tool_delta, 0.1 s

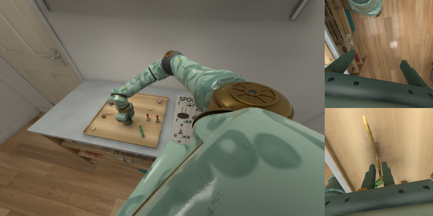R -201 553 380, 1 100 0, 19 0 98, 17. L -397 224 -123, 0 100 0, -57 0 -82, 110. Base. Head -55 48. Camera 600, 0 74 67, 100 0 0

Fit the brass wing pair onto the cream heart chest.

R500500504500500500500 L500500500 B500500500
